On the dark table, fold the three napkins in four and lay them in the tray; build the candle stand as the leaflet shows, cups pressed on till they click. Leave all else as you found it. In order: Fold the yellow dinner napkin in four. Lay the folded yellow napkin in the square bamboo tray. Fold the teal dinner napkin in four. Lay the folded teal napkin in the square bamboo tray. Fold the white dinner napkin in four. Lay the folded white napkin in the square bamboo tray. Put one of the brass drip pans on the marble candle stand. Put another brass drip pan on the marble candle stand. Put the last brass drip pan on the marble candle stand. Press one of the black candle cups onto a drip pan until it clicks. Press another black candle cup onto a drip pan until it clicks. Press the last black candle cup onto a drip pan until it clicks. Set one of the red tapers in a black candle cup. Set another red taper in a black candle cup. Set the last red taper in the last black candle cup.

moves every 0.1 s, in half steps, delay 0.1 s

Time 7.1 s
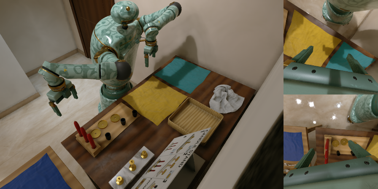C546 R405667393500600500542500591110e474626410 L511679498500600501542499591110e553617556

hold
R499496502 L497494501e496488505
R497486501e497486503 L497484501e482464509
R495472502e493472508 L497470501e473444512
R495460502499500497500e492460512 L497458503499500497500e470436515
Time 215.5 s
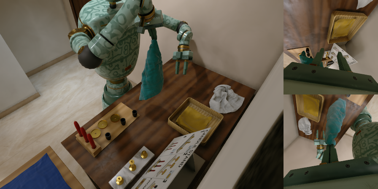C546 R513605439526592529404523514001e448599396 L553671453488574434566457439043e570650558

hold
hold
hold
hold
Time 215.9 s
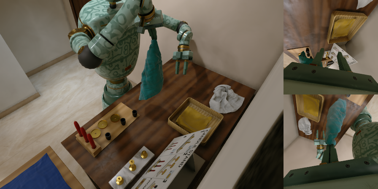C546 R513605439526592529404523514001e448599396 L553670453488574434566457439043e570650558

hold
hold
hold
hold
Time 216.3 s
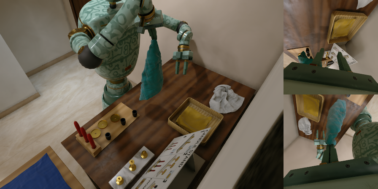C546 R513605439526592529404523514001e448599396 L553670453488574434566457439043e570650558

hold
hold
hold
hold
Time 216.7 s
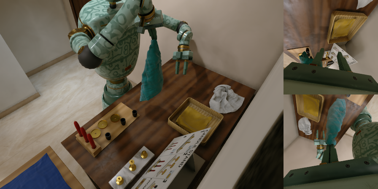C546 R513605439526592529404523514001e448599396 L553670453488574434566457439043e570650558

hold
hold
L496498501498496504500
L493498504498492507503
L490496507497484514500
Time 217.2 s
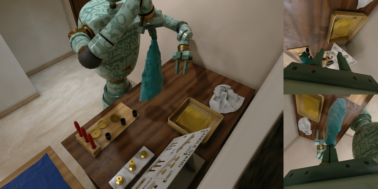C546 R513605439526592529404523514001e448599396 L552670453488574434568457440043e570650558

L488494508495478521500
L484494509493476522500
L481496509493476522500
L478496509493476525500
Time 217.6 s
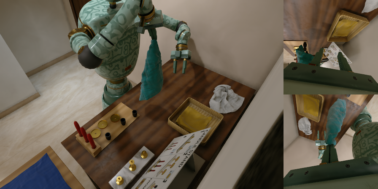C546 R513605439526592529404523514001e448599396 L550670455488570430581466452046e569651562

L478496509493474525500
L476496509493474525500
L474496507495474524500
L476498506493474522500
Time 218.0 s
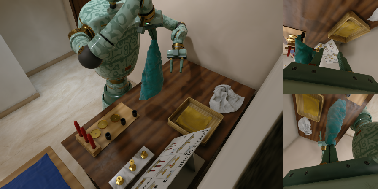C546 R513605439526592529404523514001e448599396 L545669457489564424593480470046e567654566

L474498504492474524500
L473498506492474521500
L471500504492474515500
L469504501490472507500
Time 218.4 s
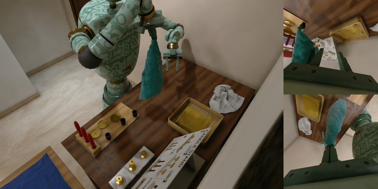C546 R513605439526592529404523514001e448599396 L540668458494559419599496490046e564659568

L465506497486468499500e449568479
L459508491485466498500
L454512485485468498500
L451512485486468497500
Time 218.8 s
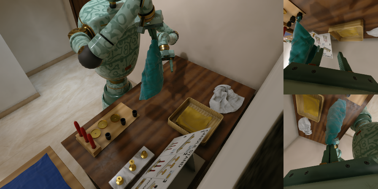C546 R513605439526592529404523514001e448598396 L532669457512551415599499513046e554672564

L454510488487470495500
L465508491489476497500
L476506495493486498500
L487502498497494500500
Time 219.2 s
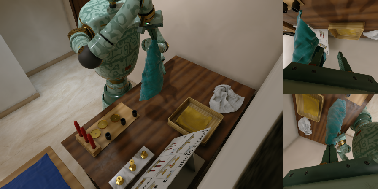C546 R513605439526592529404523514001e448598396 L523672454531542415594500534046e535686556

hold
hold
L497492494500500500497
L496484487
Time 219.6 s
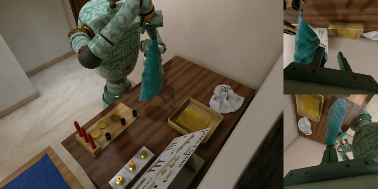C546 R513605439526592529404523514001e448598396 L522672454533541415593501537046e532688555

L496478474501500499492
L497478464501500499488
L502488460
L507500461e510490469
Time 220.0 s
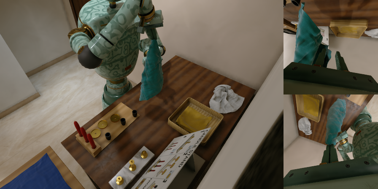C546 R513605439526592529404523514001e448598396 L521668449534541415593500537031e530689546

L510506469e515490484
L508506482e510494493
L505504493e506498497
L501500499
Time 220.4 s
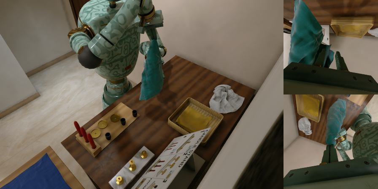C546 R513605439526592529404523514001e448598396 L523669442534541415593500537031e532687542

hold
hold
hold
L501500499499500501493
L504502496499500501484
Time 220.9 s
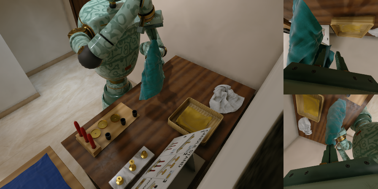C546 R513605439526592529404523514001e448598396 L523669442533541415593500537031e532687541

L506502497
L504500499
L501500499
hold
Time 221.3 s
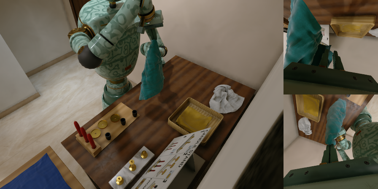C546 R513605439526592529404523514001e448598396 L524669441533541415593501537015e533687542

hold
L499498501500500500492
L499498501500500500492
hold
L500500500500500500495
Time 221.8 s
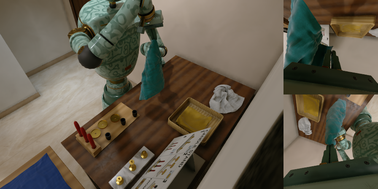C546 R513605439526592529404523514001e448598396 L524669441533541415593501537005e533687542

hold
hold
hold
hold
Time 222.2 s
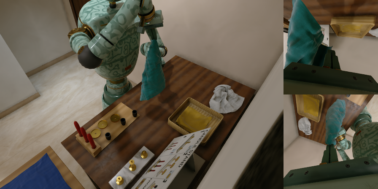C546 R513605439526592529404523514001e448598396 L524670441533541415593501537002e533687542

hold
hold
hold
hold
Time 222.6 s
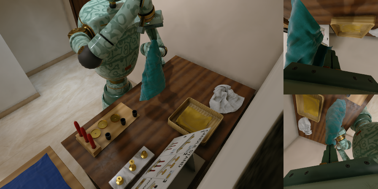C546 R513605439526592529404523514001e448598396 L524669441533541415593501537002e533687542

L504490507503504500500
L512480516506510500500
L524466524511516503500
L532454533515522505500
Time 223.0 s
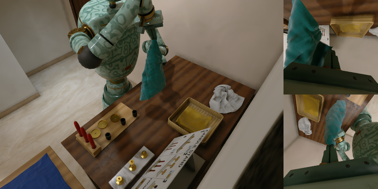C546 R513605439526592529404523514001e448598396 L526667443529544415595500532002e535686542

L532446535518528505500e575448502
L530442533520530504500
L528440528520530501500
L526442525520530495500
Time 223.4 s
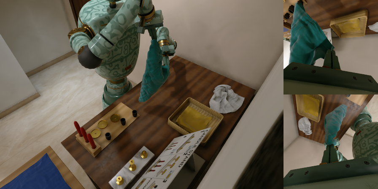C546 R513605439526592529404523514001e448599396 L533655450510556418599499512002e550675543

L524442524519530494500
L524444524519530494500
L522444521520528492500
L520442519520530492500
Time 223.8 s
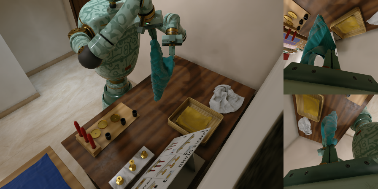C546 R513605439526592529404523514001e448599396 L539644455497567426599494490002e564658543

L516442518519530494500e532422487
L513440515519530494500e525424483
L511438512517528492500e519418480
L507432510517528492500e515414478
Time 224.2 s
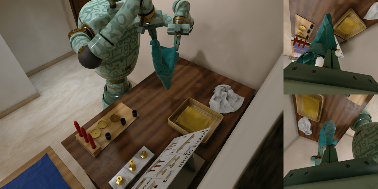C546 R513605439526592529404523514001e448599396 L543631458486578439594491467002e572640540

L501428507517526492500
L501424504515522492500
L501422504512520492500
L500426506510518493500
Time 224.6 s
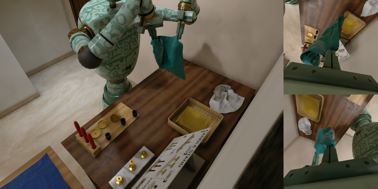C546 R513605439526592529404523514001e448598396 L544615460481586452586490450002e574620536

L500442503509514495500
L499462501504510496500
L499482501
hold
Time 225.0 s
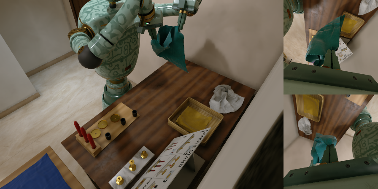C546 R513605439526592529404523514001e448598396 L544605460480589458580490441002e573606533

L500500500500500500500
hold
hold
L499498501
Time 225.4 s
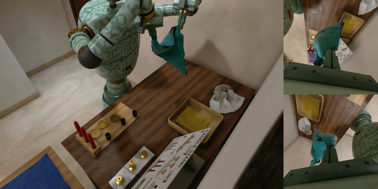C546 R513605439526592529404523514001e448599396 L544605460480589459580490441002e573605533

hold
hold
hold
hold
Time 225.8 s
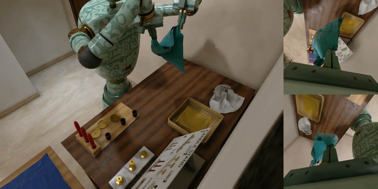C546 R513605439526592529404523514001e448598396 L544604460480589458580490441002e573605533

hold
hold
hold
hold
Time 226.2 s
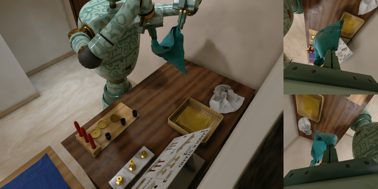C546 R513605439526592529404523514001e448598396 L544604460480589458580490441002e573605533

hold
hold
hold
hold
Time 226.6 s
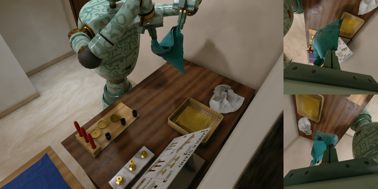C546 R513605439526592529404523514001e448598396 L544604460480589458580490441002e573605533

hold
hold
hold
hold
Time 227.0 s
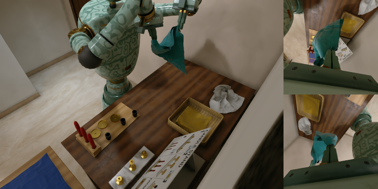C546 R513605439526592529404523514001e448598396 L544604460480589458580490441002e573605533

hold
hold
hold
hold
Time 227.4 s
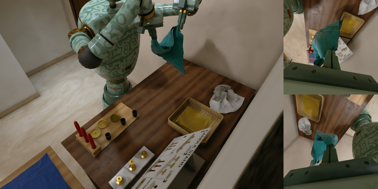C546 R513605439526592529404523514001e448598396 L544604460480589458580490441002e573605533

hold
hold
hold
hold
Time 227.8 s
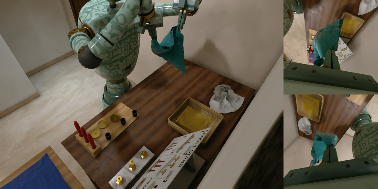C546 R513605439526592529404523514001e448598396 L544604460480589458580490441002e573605533

hold
hold
hold
hold
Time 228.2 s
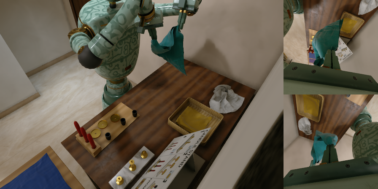C546 R513605439526592529404523514001e448598396 L544604460480589458580490441002e573605533

hold
hold
L501500501497504503509e500512494
L501500501491508505500e503528497
L500500503484512509500
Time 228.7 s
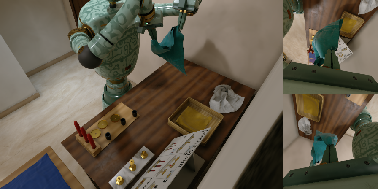C546 R513605439526592529404523514001e448598396 L544604460479588458580490440002e573606532

L501500504477516513500
L501500504474520516500
L501500504475520514500
L501500501483514511500
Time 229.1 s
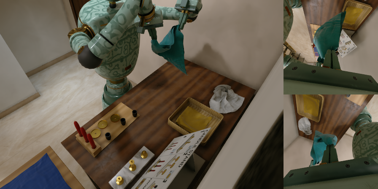C546 R513605439526592529404523514001e448598396 L545605461466578448573487433002e574618534

L501500501488508508500
hold
hold
L499498501
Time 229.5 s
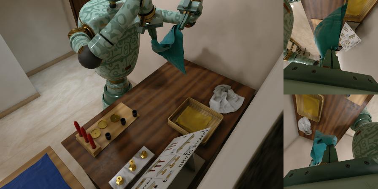C546 R513605439526592529404523514001e448598396 L545605461457571443569485429002e574625534

hold
hold
hold
hold
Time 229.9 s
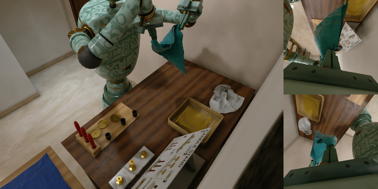C546 R513605439526592529404523514001e448598396 L545605461457571444569485429002e574624534

hold
hold
R499508499501504499500
R497522497506510497500
R498540491511516498500
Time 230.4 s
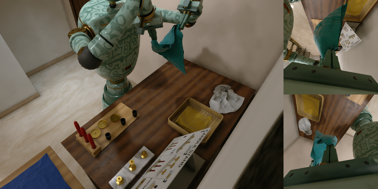C546 R513606439527592530404523517001e448599395 L545605461457571444569485429002e574624534

R498556489516522496500
R498566486519524494500e470586479
R498570486519526494500e465590483
R498570486520528495500e459586488
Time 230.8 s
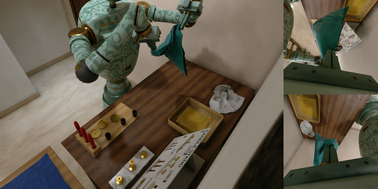C546 R513619436536586536409523535001e443613391 L545605461457571444569485429002e574624534

R498568486520526495500
R499570484520526495500
R499570484519526494500
R499566484517526495500
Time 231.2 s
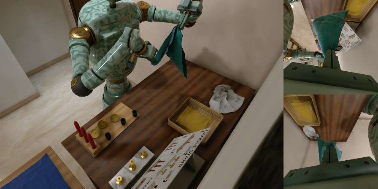C546 R513634433547579540420520556001e433631389 L545605461457571444569485429002e574624534

R498560486517524495500
R499546490513518496500
R497530494509512498500
R499514496
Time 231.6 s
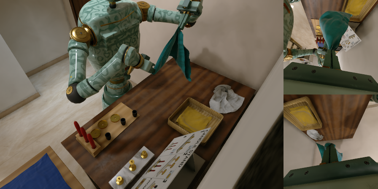C546 R513646430556572540430516569001e423644391 L545605461458571444569485429002e574624534

R499504499500502500500
hold
hold
R499500501
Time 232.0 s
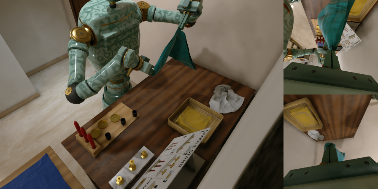C546 R513647430557572540431515571001e422646392 L545605461458571444569485429002e574624534

hold
hold
hold
hold
